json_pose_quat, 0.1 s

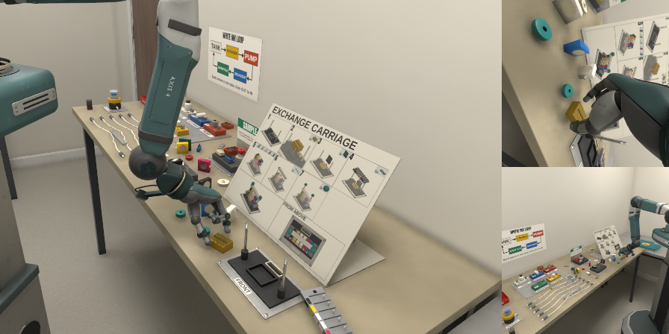R 208 -396 23, -29 -44 -85, 84 -54 0, 31, tips 15 15 124, 15 79 125, 6 44 74. Base. Camera -520 -528 541, 90 8 -42, 12 -99 7
{"arm": {"position": [0.208, -0.396, 0.023], "rotation": [0.128, 0.845, 0.461, -0.239], "gripper": 0.031, "thumb": [0.015, 0.015, 0.124], "index": [0.015, 0.079, 0.125], "middle": [0.006, 0.044, 0.074]}, "base": [0.000, 0.000, 0.000]}

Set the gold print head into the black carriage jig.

{"arm": {"position": [0.206, -0.395, 0.040], "rotation": [0.125, 0.848, 0.458, -0.236], "gripper": 0.032, "index": [0.015, 0.080, 0.125]}}
